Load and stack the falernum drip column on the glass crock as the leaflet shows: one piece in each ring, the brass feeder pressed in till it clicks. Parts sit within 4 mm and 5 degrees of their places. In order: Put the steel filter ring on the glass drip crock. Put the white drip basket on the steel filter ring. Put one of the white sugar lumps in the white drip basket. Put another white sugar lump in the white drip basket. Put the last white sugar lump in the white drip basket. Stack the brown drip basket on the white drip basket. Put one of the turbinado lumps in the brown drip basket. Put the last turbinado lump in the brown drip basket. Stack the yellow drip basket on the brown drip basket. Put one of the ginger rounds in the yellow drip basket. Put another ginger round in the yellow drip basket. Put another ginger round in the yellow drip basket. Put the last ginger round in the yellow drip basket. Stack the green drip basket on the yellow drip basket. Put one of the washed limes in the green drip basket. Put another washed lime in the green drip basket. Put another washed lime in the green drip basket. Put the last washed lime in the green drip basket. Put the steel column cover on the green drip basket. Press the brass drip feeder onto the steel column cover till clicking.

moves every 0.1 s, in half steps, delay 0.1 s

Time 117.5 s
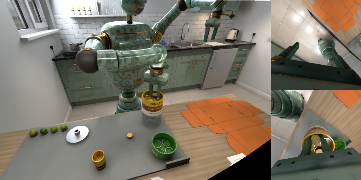C531 R523591387500600500587500451029e456533361 L623536471500600500424500435110e589478536

hold
R499498501500500500500
hold
hold
R500500500
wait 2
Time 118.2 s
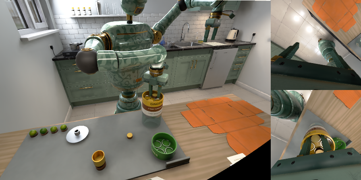C531 R523591387500600500587500451034e456533361 L623536471500600500424500435110e589478536

hold
R499486501
R499472501
R499462501
R496454498500502500508
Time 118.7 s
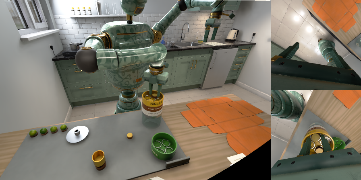C531 R523588387500600500587500451034e456531361 L623536471500600500424500435110e589478536

R484456488500510500500
R470464476500522500500
R456482464501530501500
R445498455500534500500
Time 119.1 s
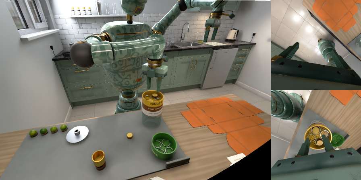C531 R519579384500600500582500443042e451527361 L623536471500600500424500435110e589478536

R438512451500536500500
R438518451500536500500
R437520449500538500500
R437520449500536500500
